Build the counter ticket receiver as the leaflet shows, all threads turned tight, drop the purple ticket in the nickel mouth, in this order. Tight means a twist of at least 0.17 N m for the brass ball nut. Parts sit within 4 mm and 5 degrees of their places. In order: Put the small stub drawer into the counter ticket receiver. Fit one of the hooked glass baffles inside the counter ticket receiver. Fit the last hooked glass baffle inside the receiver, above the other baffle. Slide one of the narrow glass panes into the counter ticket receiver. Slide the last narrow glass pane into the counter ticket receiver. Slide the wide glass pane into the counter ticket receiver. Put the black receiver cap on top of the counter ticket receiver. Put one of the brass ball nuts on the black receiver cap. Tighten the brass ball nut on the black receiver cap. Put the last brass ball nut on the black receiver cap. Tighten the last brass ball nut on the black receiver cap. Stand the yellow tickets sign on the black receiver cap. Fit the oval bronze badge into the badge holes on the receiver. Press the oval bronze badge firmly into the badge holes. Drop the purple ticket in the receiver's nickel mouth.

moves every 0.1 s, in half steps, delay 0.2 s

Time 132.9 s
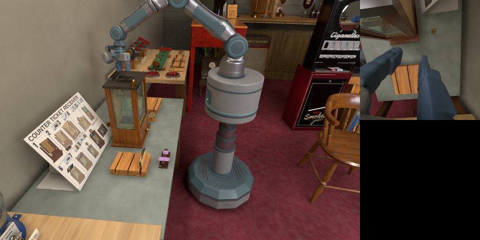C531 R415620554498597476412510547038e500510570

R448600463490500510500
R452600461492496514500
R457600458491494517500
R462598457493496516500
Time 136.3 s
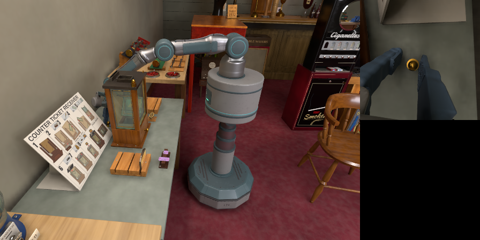C531 R393680530483591463409500542028e485570561

hold
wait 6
R504492500
R504482500
R502472499
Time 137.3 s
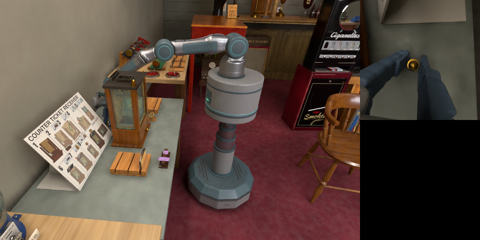C531 R393680530483591463409500542024e485569561

R503468501
R503474501
hold
hold
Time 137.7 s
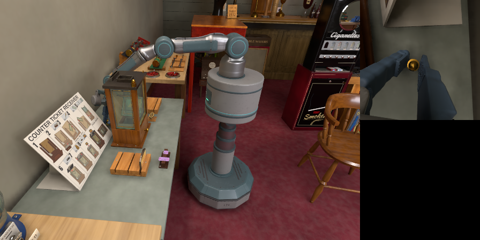C531 R393675530483591463409500542024e484564561

hold
R513472514500484504500
R523448527500464509500
R530418542501444513500
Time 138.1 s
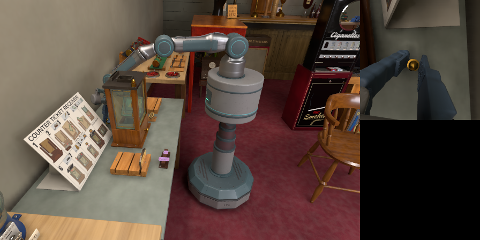C531 R393675530483591463409500541024e484561562

R534406550502430514500
R535392553501420516500
R537392550502414518500
R542390541506410523500
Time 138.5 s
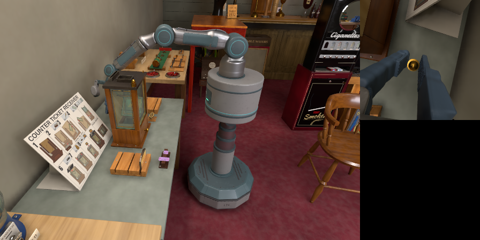C531 R399657539491590458401489498024e486545570

R551390530510408527500
R558390519513408526500
R559394514516408527500
R560398507517408527500
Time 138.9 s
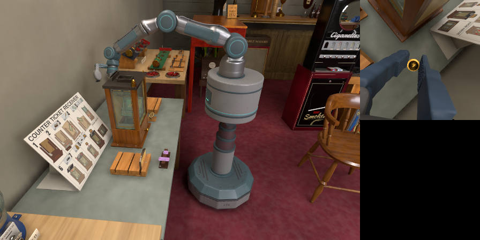C531 R408634547502592460426474437024e492525572

R561402506518408527500
R562412505520408525500
R562420503520410523500
R562428501522410522500
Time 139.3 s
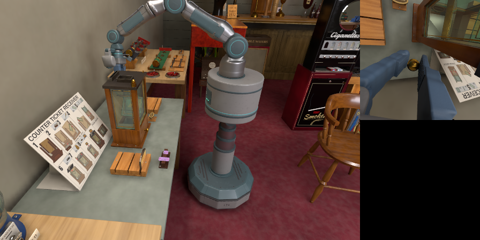C531 R421614550504597474489475404024e504503568

R561434501523408520500
R560438497523408518500
R558442493524410515500
R557446486524410514500
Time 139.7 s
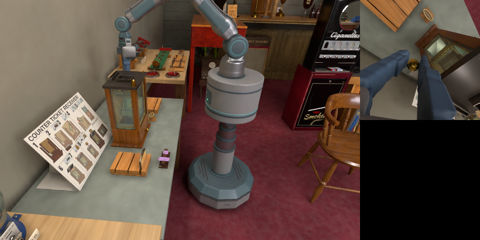C531 R433599550499600491555493417024e520487563

R555452478525408513500
R552458470523408511500
R551464465523408508500
R550468463526410507500
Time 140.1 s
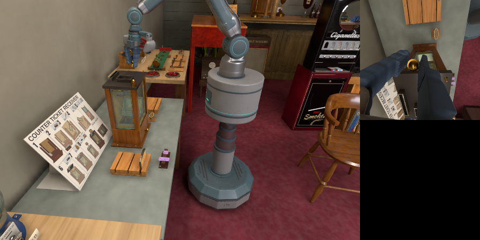C531 R447588545487599506597514480024e536476559

R549472463526410507500
R544476462527410506500
R539482464528412505500
R532490469529418506500
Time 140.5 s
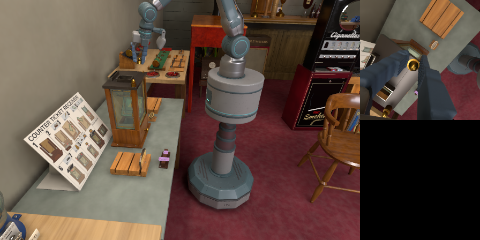C531 R457582537475596513586516549024e549470556

R526496477526426505500
R518502484523440504500
R509508492517458503500
R504516498510478502500
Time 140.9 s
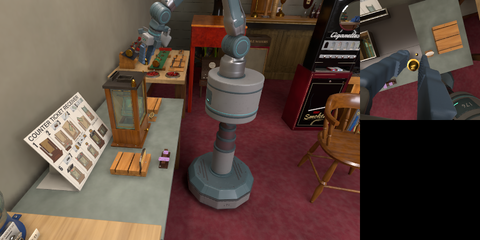C531 R461581532465592515550505587024e556467555

R501520502
R499516503
R501510502498500501500
hold
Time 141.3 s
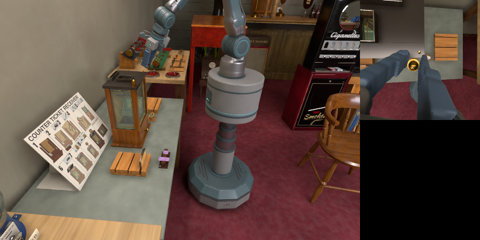C531 R461586531462591515536500593024e554468554

R503498503
hold
hold
hold
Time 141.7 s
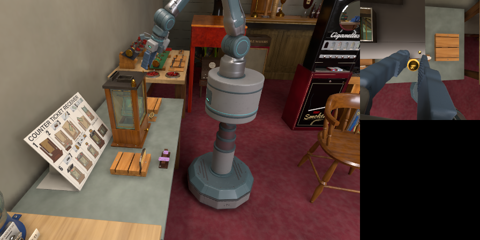C531 R462586531462591514536500593024e554468554

hold
R487500511
R472502522
R469504525
R474504521500500500500
R488508513
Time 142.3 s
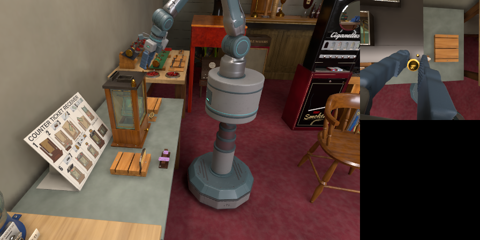C531 R457587534462591514536500593024e550469555

R498512505
R503514501
R503514501
R503508501
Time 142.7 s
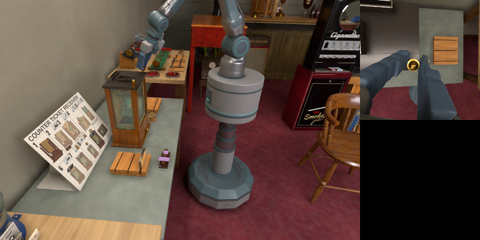C531 R455590536462591514536500593024e547471554

hold
hold
R503496501500500500512
hold
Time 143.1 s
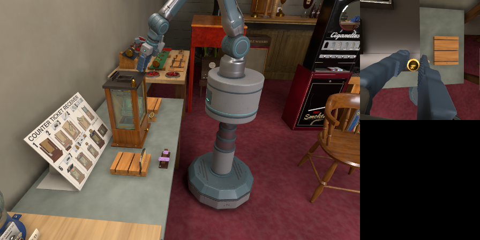C531 R455592536462591515536500593024e547471554

hold
R503498501
hold
R504500505497500493500
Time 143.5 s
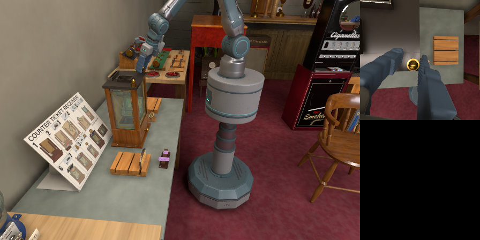C531 R455592536462591515536500593036e547471554

R507500508494500485500
R507500506492500479500
R509500501491500476500
R508500499489500476500
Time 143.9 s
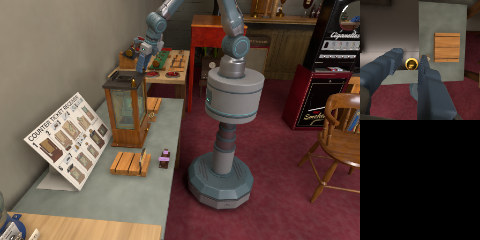C531 R456592536471595512536499593036e545472555

R508502499489500476500
R508502499490500474500
R506500500491500476500
R505500496493500481500
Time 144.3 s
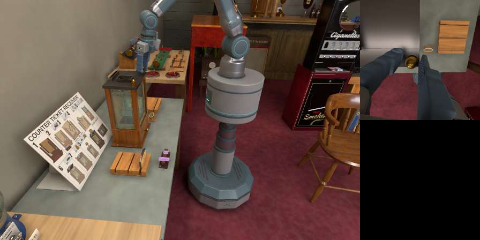C531 R457593536489599504536500593036e539474556

R504498494495500487500
R504498494497500493500
hold
R503498501
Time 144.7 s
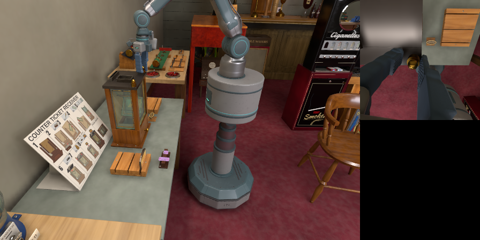C531 R457593535500600500536500593036e535477556

hold
hold
hold
R501498502
R501498504
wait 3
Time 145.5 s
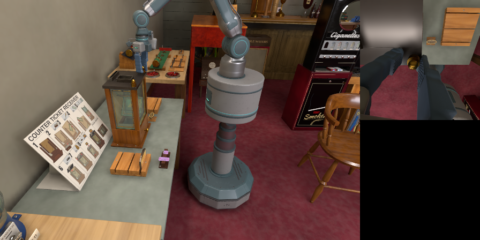C531 R457593535500600500536500593036e535477556

R502498499500500500464
R501498497
hold
hold
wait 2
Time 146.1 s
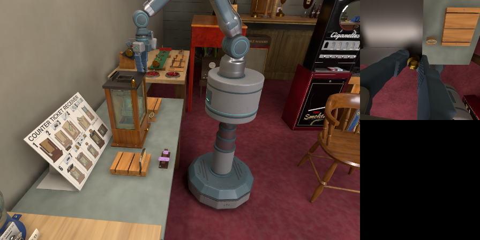C531 R457593535500600500536499593024e534477556

R503498501
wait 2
R504498500498526501500
R507498497498556501500
R509498496498584501500
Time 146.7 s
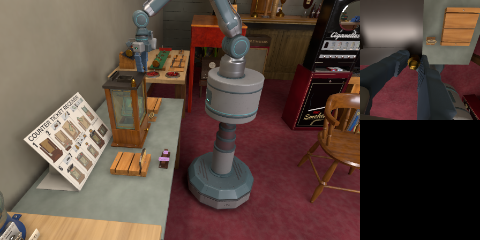C531 R458593534501600501548499587024e534477556

R509498492498604501500
R509498489499614501500
R506498487499616502500
R504498486497614501500
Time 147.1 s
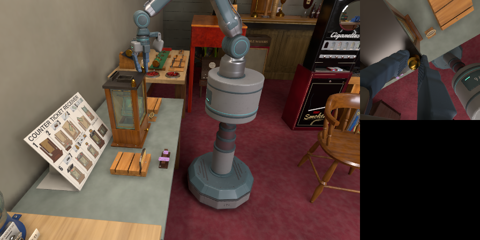C531 R459593533501600501592499539024e535477555

R501498486498614502500
R498498486498616502500
R495498487499616502500
R492498488499614503500
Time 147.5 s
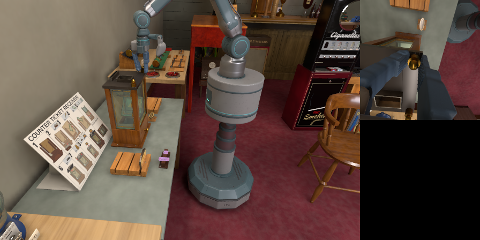C531 R459593530501600500584499445024e535477554

R490498490500614503500
R488498493500614503500
R487498496499616502500
R486498499500616502500
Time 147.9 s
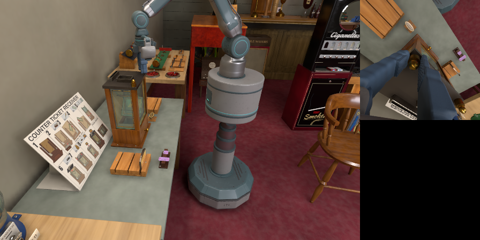C531 R457593529501600500524500403024e533478553

R486498502500614502500
R487498505500614502500
R488498507501616502500
R490498510501616502500
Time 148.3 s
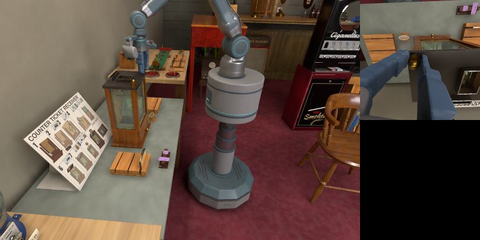C531 R455593529501600500441500419024e532479553

R492498512501614501500
R495498513500614500500
R498498514500616500500
R501498514500616500500
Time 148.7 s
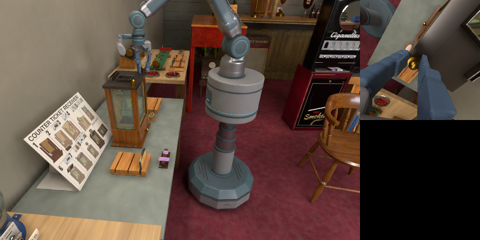C531 R453594531500600500400500492024e531479554

R504498514500612500500
R506498511500594500500
R505498508500570500500
R504498505500538500500
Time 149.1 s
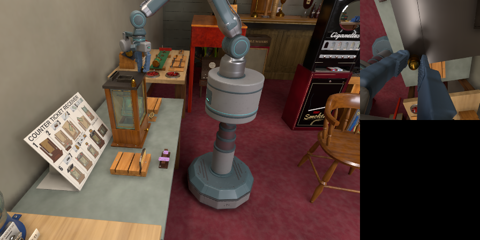C531 R454594533500600500425500566024e532478555

hold
R500498503500502500500
hold
R500498503500500500511
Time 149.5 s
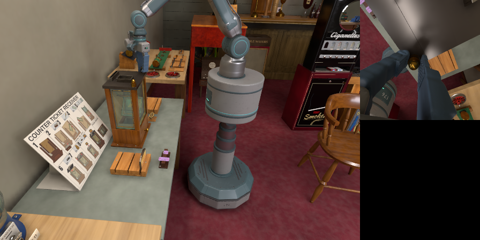C531 R454594534500600500437500578024e532478555

hold
hold
hold
hold
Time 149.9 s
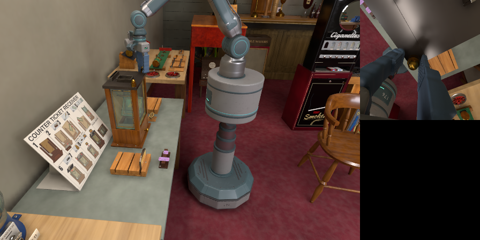C531 R454594534500600500438500578035e532478555

R502498504
R498498506500496500500
R495498503500474500500
R497498497500448500500
R497498492500418500500
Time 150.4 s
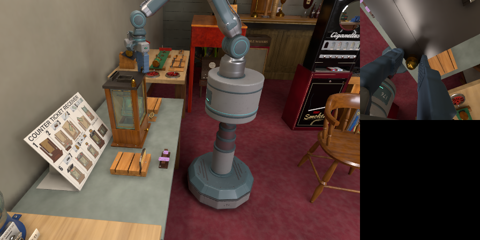C531 R453594534500600500428500569035e532479555

R495496488500398500500
R496496486500388500500
R501498485500386500500
R504498485500388500500
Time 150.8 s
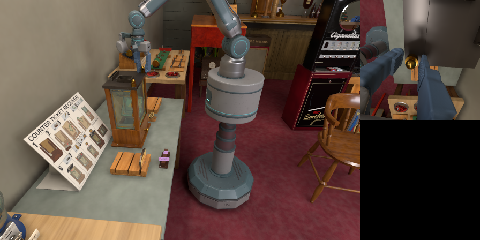C531 R452594532500600500401500511035e530480554

R507496487500388502500
R510496489499386502500
R515498490500386500500
R515498492500388500500
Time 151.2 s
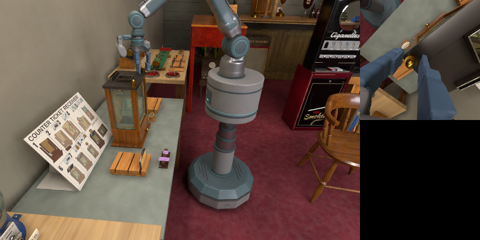C531 R453594529500600500426500432035e531479553

R517498496500388500500
R519498498500388500500
R519498502500388500500
R516496506500386500500
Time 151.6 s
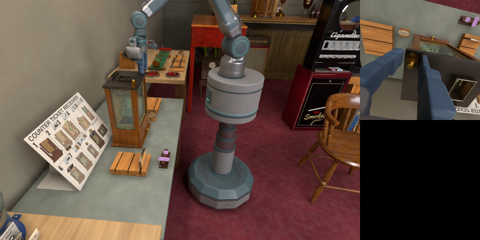C531 R456594527500600500502500400035e533478553

R516496510500386500500
R514498513502388501500
R512498514503388500500
R510498515502386499500
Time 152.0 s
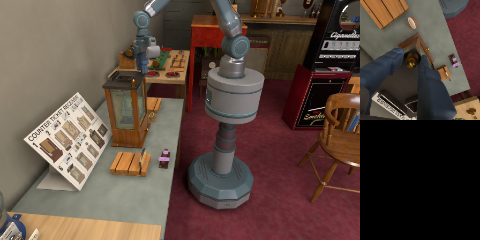C531 R459594529499600500576500435035e535477554

R507498517500386500500
R503496518500388500500
R499496516502392500500
R494498511502408500500
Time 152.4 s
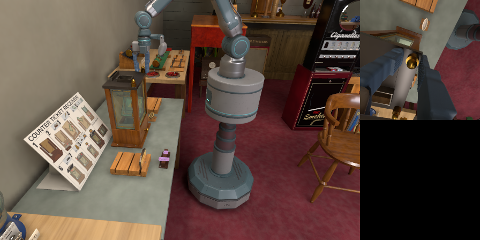C531 R460594532500600500597500525035e536476555

R492498505500430500500
R494498503500462500500
R499498502
hold
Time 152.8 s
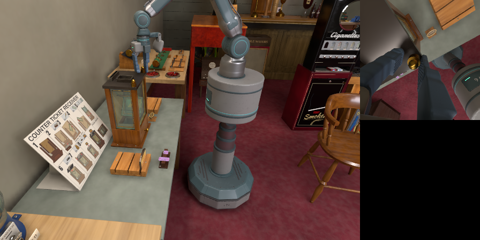C531 R459594534501600500578499562035e535477556

hold
R500498500499500502465
hold
hold
hold
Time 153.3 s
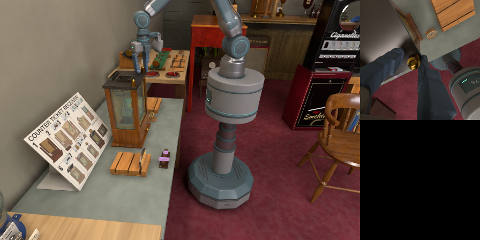C531 R459594534500600500577500563027e535477556

hold
hold
R503498500499516502500
R503498497499540502500
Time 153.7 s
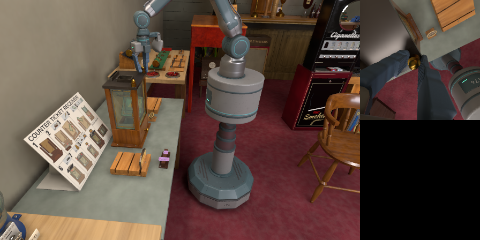C531 R459594534501600500578499563024e535477555

R505498494499570502500
R503498490499596502500
R503498488499610502500
R500498488500614502500
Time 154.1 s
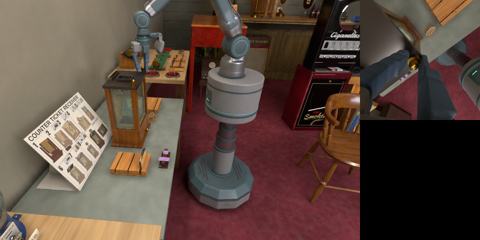C531 R459594532501600500598499519024e535477555

R498498488500614502500
R495498489499614502500
R493498490499614503500
R491496492498614501500
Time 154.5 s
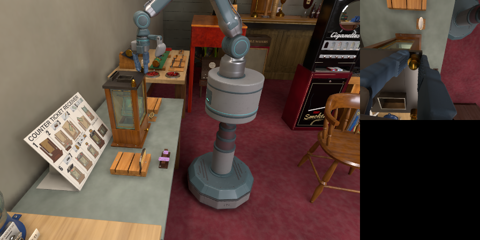C531 R459594530501600500585499447024e535477554

R490496494499616502500
R488496496499616502500
R488496499499614502500
R488496501500614502500
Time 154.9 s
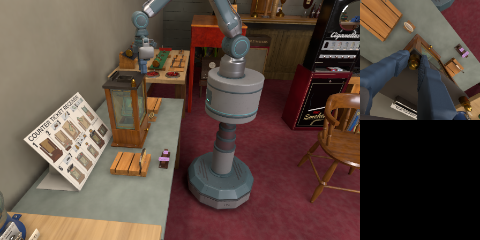C531 R457594529501600500515500401024e533478553

R488496504500614502500
R490498506500614500500
R490498509500616500500
R492498512500616500500
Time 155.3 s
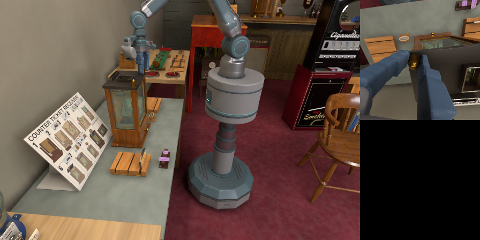C531 R454594529501600500435500424024e531479553

R494498513500614500500
R497498514500614500500
R500498514500616500500
R503498514500616500500
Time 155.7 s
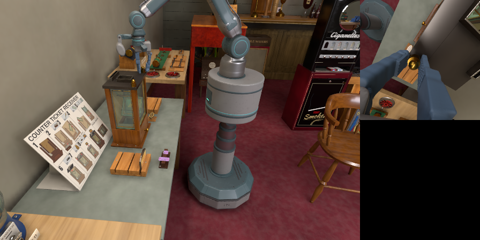C531 R453594532500600500401500510024e531479554

R506498511500604500500
R505496509500582500500
R505496506500554500500
R503496503500526500500
